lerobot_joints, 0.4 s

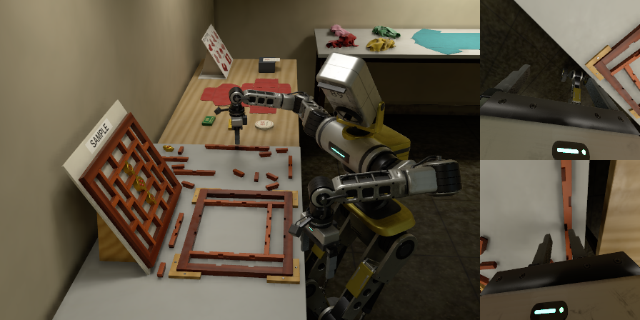R joints 110 115 -99 96 -98 100 3, 208 -614 58, 0 0 -100, -39 -92 0, 32. L joints -26 125 29 101 121 -83 26, 412 351 179, 0 0 -100, 0 -100 0, 110. Torso joints 347. Base. Camera 1000 1195 1028, -36 -80 -48, -91 42 -2
{"right_j1.pos": 110.2, "right_j2.pos": 115.5, "right_j3.pos": -99.0, "right_j4.pos": 95.6, "right_j5.pos": -97.5, "right_j6.pos": 100.0, "right_j7.pos": 3.2, "right_grip.pos": 29, "left_j1.pos": -26.5, "left_j2.pos": 125.4, "left_j3.pos": 29.3, "left_j4.pos": 100.6, "left_j5.pos": 120.5, "left_j6.pos": -82.7, "left_j7.pos": 25.6, "left_grip.pos": 100, "t1.pos": 346.7, "forward.pos": 0.0, "left.pos": 0.0, "turn_left.pos": 0.0}

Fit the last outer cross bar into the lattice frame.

{"right_j1.pos": 109.9, "right_j2.pos": 114.6, "right_j3.pos": -100.0, "right_j4.pos": 91.2, "right_j5.pos": -98.1, "right_j6.pos": 98.6, "right_j7.pos": 7.9, "right_grip.pos": 29, "left_j1.pos": -26.5, "left_j2.pos": 125.4, "left_j3.pos": 29.2, "left_j4.pos": 100.6, "left_j5.pos": 120.5, "left_j6.pos": -82.6, "left_j7.pos": 25.6, "left_grip.pos": 100, "t1.pos": 347.2, "forward.pos": -0.2, "left.pos": 0.0, "turn_left.pos": 0.0}
